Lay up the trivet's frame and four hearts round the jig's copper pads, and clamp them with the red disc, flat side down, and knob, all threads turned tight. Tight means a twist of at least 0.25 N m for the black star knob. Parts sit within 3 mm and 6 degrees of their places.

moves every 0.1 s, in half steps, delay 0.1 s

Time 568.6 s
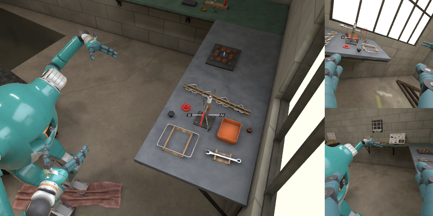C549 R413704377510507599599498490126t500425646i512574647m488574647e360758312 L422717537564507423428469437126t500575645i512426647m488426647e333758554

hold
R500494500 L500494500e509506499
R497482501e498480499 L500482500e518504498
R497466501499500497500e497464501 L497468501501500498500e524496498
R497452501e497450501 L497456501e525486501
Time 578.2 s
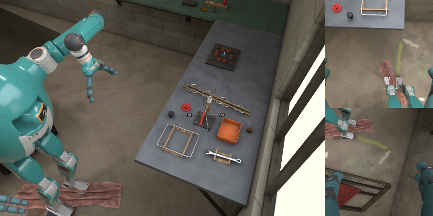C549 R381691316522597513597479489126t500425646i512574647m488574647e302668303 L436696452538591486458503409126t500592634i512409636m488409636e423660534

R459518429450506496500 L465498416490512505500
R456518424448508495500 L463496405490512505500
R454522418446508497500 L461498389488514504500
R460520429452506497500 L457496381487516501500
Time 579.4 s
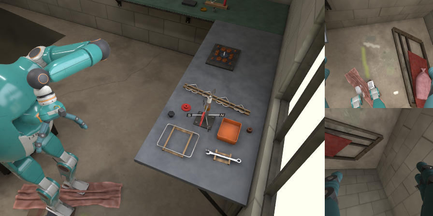C549 R366698288525585453595470497126t500425646i512574647m488574647e277644326 L408694375521585452432477430126t500592634i512409636m488409636e435659466

L463496390485514501500
L469498407487512499500
L476498429490508498500
L486498458492504499500
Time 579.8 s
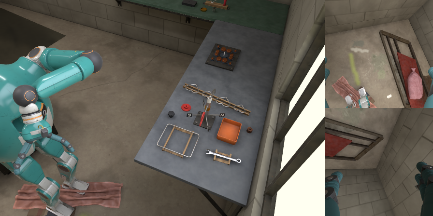C549 R366698288525585453595470497126t500425646i512574647m488574647e277644326 L401693355517581443427472438126t500592634i512409636m488409636e429661451

L496498483
hold
hold
hold
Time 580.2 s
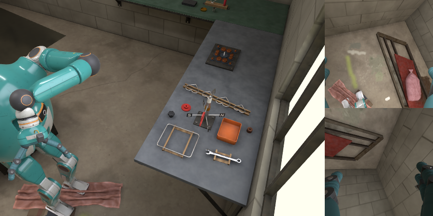C549 R366698288525585453595470497126t500425646i512574647m488574647e277644326 L400693353517579442426471439126t500592634i512409636m488409636e428661450

B501501500
B503503500
B505506500
B507509500
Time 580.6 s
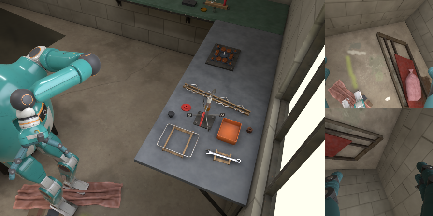C549 R366698289526585453595470497126t500425646i512574647m488574647e278644326 L401693353517579441426471439126t500592634i512409636m488409636e429661450

B510512499
B512515499
B514518499
B516520500
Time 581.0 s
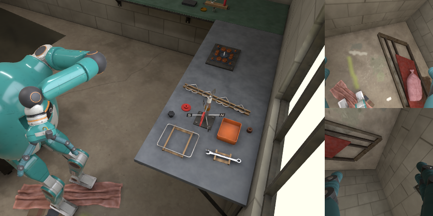C549 R372698292525585453595470497126t500425646i512574647m488574647e283644329 L407693356517579441426471439126t500592634i512409636m488409636e435661453

L501500503 B518522499
B520525499
R500500500 B522527499
B523529499
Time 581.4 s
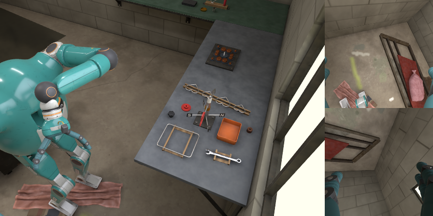C549 R385698299525585453595470497126t500425646i512574647m488574647e297644337 L420693364516579441426471440126t500592634i512409636m488409636e449661461

B525531499
B526532499
B527534499
B529536499
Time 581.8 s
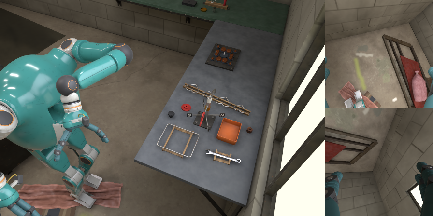C549 R400698308525585453595470496126t500425646i512574647m488574647e312644346 L435693372516579441426471440126t500592634i512409636m488409636e465661469

B530537499
B531537499
B531539498
B532540498
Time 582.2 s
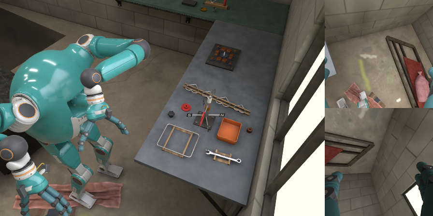C549 R418698318525585453595470496126t500425646i512574647m488574647e330644356 L454693382516579441426471440126t500592634i512409636m488409636e483661479

B532540499
B532540499
B532540498
B533539498
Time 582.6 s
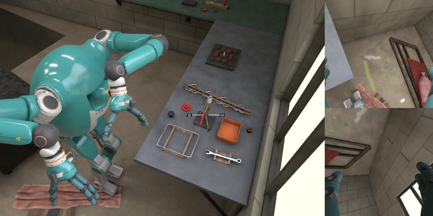C549 R437698328525585453595470496126t500425646i512574647m488574647e349644367 L473693392516579441425471440126t500592634i512409636m488409636e503661489

B532539499
B531539499
B531538499
B530537499
